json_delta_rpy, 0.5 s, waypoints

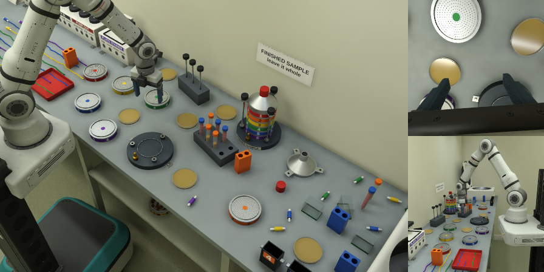R 441 -244 125, -3 -1 -100, 10 -100 1, 89. Base. Camera -534 -1040 1203, 60 34 -72, 49 -87 0

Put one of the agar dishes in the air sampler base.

{"arm": {"position": {"x": 189.9, "y": 71.1, "z": -13.0}, "rotation": {"roll": 0.3, "pitch": -1.2, "yaw": 15.5}, "grip": 0.94}}
